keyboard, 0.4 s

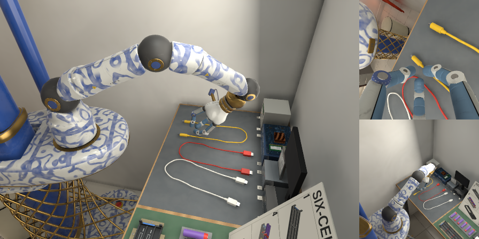R 41 598 716, -66 74 16, 71 68 -17, 15, tips 0 -15 147, 13 8 147, -13 8 147. Base. Camera 651, -2 62 79, 100 4 0

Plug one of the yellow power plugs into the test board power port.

> a20 f26 w4 q1
